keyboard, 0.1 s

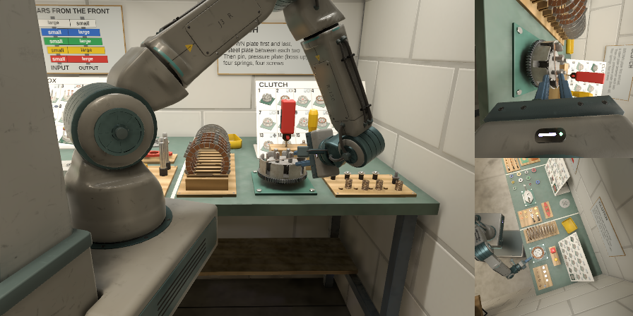R 167 270 835, -38 39 84, -16 -92 36, 18. Base. Camera 1155, 0 31 95, 100 -1 0

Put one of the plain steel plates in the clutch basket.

> r2 s1 k3 l2
